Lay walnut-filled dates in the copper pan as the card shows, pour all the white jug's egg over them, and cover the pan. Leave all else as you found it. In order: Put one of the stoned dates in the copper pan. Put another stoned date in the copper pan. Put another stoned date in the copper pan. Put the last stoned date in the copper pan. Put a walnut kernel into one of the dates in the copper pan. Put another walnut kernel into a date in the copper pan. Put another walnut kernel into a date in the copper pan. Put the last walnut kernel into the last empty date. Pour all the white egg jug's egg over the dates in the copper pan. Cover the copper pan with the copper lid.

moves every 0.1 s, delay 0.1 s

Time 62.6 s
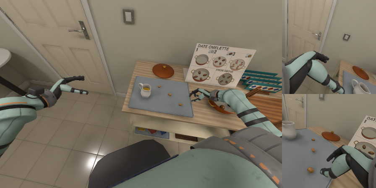C554 R587629336453588495489500599016t513519605i513559605m506536563e621586242 L439580319579545542548497412080t513510603i518411604m503411605e379592223

R487510497501494499500
R492509498
R496506498
hold
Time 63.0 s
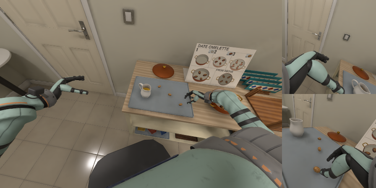C554 R582634335455589492482500598016t513519605i513559605m506536563e620589244 L439580319579545542548497412080t513510603i518411604m503411605e379592223

hold
R496508499
R491517498
R489519497
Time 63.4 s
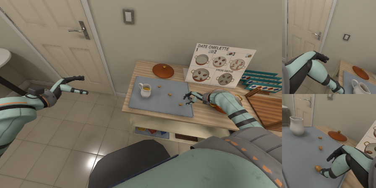C554 R581637335455589492482500598016t513519605i513559605m506536563e619591244 L439580319579545542548497412080t513510603i518411604m503411605e379592223

R490517497500499499500e490514499
R493513498
R495509498500500500500
R497504498
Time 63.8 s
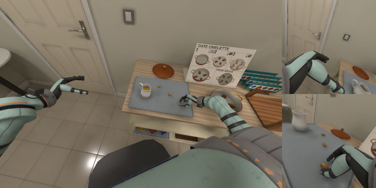C554 R577644334456589492481500598016t513519605i513559605m506536563e615596244 L439579319579545542548497412080t513510603i518411604m503411605e379592223

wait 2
Rt500504500i500498500
Rt500506500i500495500
Rt500506500
Rt500505500i500495500
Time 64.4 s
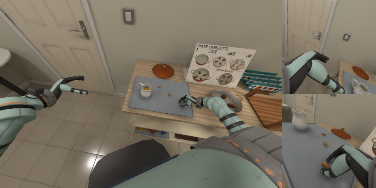C554 R577645334455589492482500598011t513522605i513557605m506536563e614597243 L439579319579545542548497412080t513510603i518411604m503411605e379592223

Rt500505500i500495500
Rt500505500i501495500
Rt500505500i501495500
Rt500503499i500497499
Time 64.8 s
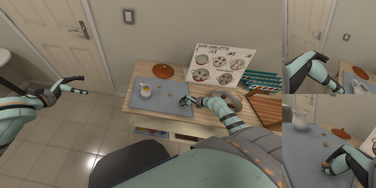C554 R577645334455589492482500598005t513527605i513553606m506536563e614597243 L439579319579545542548497412080t513510603i518411604m503411605e379592223

Rt501507498i501493498m500500498
Rt501511496i502490496m500500497
R500497499i502490496
R501489499t501512496i502488496m500500497
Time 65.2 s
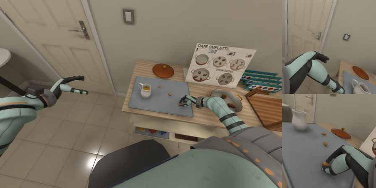C554 R577645334455589492482500598004t513528605i513552605m506536561e614597243 L439580319579545542548497412080t513510603i518411604m503411605e379592223

R504481499500501500500m500500497
R515478499500503500500i501489497
R527478498500505500500m500500497
R540482498500509500500
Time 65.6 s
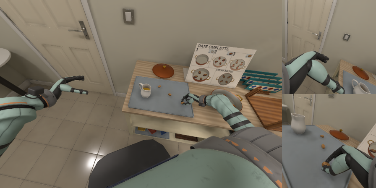C554 R580639334455589493484500599003t513528604i514551605m506537558e617593243 L439579318579545542548497412080t513510603i518411604m503411605e379592223

R549488498500512500500e504491487
R553492498500513500500m500500498
R554495497500513500500
R554495497500513500500
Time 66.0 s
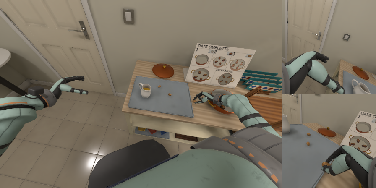C554 R600634333454589500500500600003t513528604i513551605m506537556e620588238 L439580319579545542548497412080t513510603i518411604m503411605e379592223

R555495497500514499500m500501498
R555495498500514499500
R554495498500513499500
R554495498500513499500
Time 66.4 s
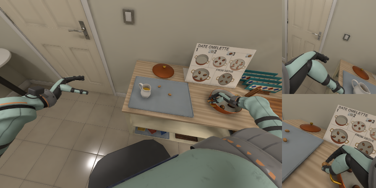C554 R624632333455589509520500598003t513528604i513551605m506537553e621585236 L439580319579545542548497412080t513510603i518411604m503411605e379592223

R554495498500514499500
R553495498500514499500
R551495498500513499500
R546496498500511499500
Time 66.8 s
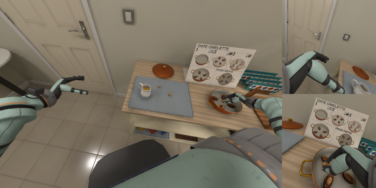C554 R648630333458589517539500592003t513528604i513551605m506538553e623583240 L439579319579545542548497412080t513510603i518411604m503411605e379592223

R539498498500510499500
R533499498500508499500
R528501499500506499500
R519505499
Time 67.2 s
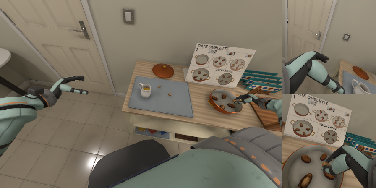C554 R666629332461589523552500586003t513528604i513551605m506538553e624581247 L439580319579545542548497412080t513510603i518411604m503411605e379592223

R510507499500502499500
R504505499
hold
hold
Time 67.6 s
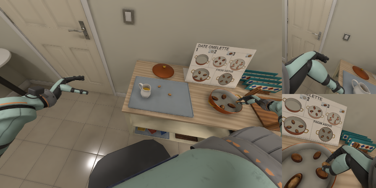C554 R672632332462589525555500584003t513528604i513551605m506538553e624582252 L439579319579545542548497412080t513510603i518411604m503411605e379592223

hold
hold
hold
R498498499
hold
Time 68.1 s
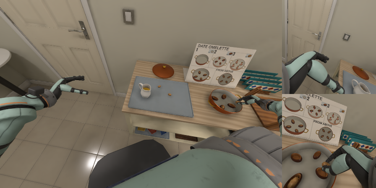C554 R672633332462589525555500584003t513528604i513551605m506538553e624582252 L439580319579545542548497412080t513510603i518411604m503411605e379592223

hold
hold
R499507499500502500500
R499515499500505500500
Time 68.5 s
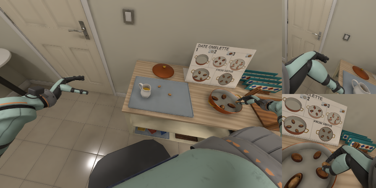C554 R671633332462589525555500583003t513528604i513551605m506538553e624582252 L439580319579545542548497412080t513510603i518411604m503411605e379592223

R499516500
R499514499
R499511499
R499507499
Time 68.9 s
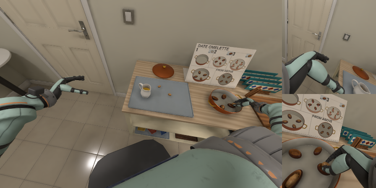C554 R671641332463589526558500581003t513528604i513551605m506538553e622586254 L439580319579545542548497412080t513510603i518411604m503411605e379592223

hold
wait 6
Rt501506498i501494498
Rt499500500i500499500
Rt500499500i500501500
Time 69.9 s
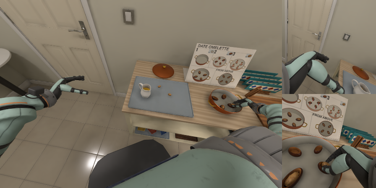C554 R671642332463589526558500581004t513528604i513551605m506538553e621587255 L439580319579545542548497412080t513510603i518411604m503411605e379592223

Rt500499500i500502500
Rt500498500i500502500
Rt500497500i500503500
Rt500493500i500506500m500500502
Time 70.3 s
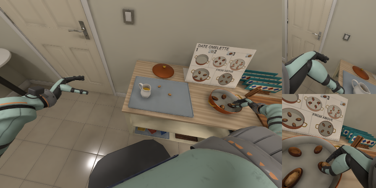C554 R671642332463589526558500581007t513526605i513554606m506538553e621587255 L439580319579545542548497412080t513510603i518411604m503411605e379592223

Rt500494500i500505500m500500505
hold
Rm499500505
Rm499500504
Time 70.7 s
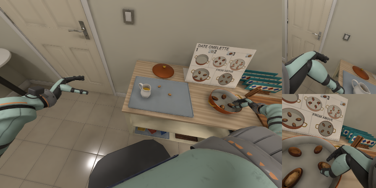C554 R671642332463589526558500581015t513520605i513559606m506537557e621587255 L439580319579545542548497412080t513510603i518411604m503411605e379592223

Rm499499504
R499493499m500499503
R497485500
R488480503
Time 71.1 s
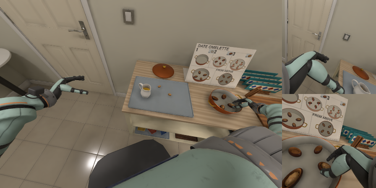C554 R671642332463589526558500581016t512519605i513560606m505537561e621587254 L439580319579545542548497412080t513510603i518411604m503411605e379592223

R475481508501498500500
R463485512501495501500
R455489516501491502500
R450493518501488502500
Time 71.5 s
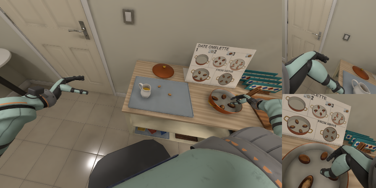C554 R661635336463589525556500583016t512519605i513559606m505536562e623584247 L439579319579545542548497412080t513510603i518411604m503411605e379592223

R448494518501487502500
R447494519501487503500
R448495519501487503500
R448495519501487502500
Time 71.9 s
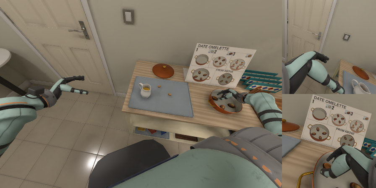C554 R639633344456588519540500592016t513519605i513559606m505536562e622585247 L439580319579545542548497412080t513510603i518411604m503411605e379592223

R447494519501488502500
R447494519501487502500
R448494519501487502500
R448494520501487502500
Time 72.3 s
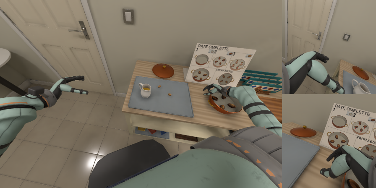C554 R616631352451587511522500598016t513519605i513559606m505536562e621587253 L439580319579545542548497412080t513510603i518411604m503411605e379592223

R448494519500488503500
R448494519500488503500
R448494519500487502500
R448494519500487502500
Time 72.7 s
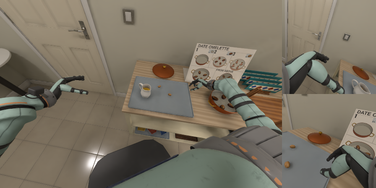C554 R593630361447585502503500600016t512519605i513559606m505536562e619589264 L439579318579545542548497412080t513510603i518411604m503411605e379592223

R448495519500488502500e482510533
R448495519501488502500
R448496518500488502500
R450501516500489502500
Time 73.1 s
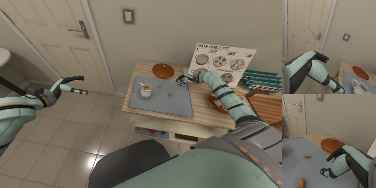C555 R570628370446583491484500599016t512519605i513559606m505536562e612592279 L439579318579545542548497412080t513510603i518411604m503411605e379591223

R454509514500490502500
R461516509500492501500
R471522504
R481524500501499500500
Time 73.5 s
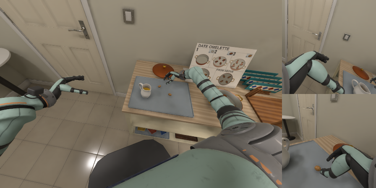C555 R551632376446582482469501595016t512519605i513559606m505536562e601596291 L439579318579545542548497412080t513510603i518411604m503411605e379591222

R488523498
R492519497
R495513498500500500500
R498507498
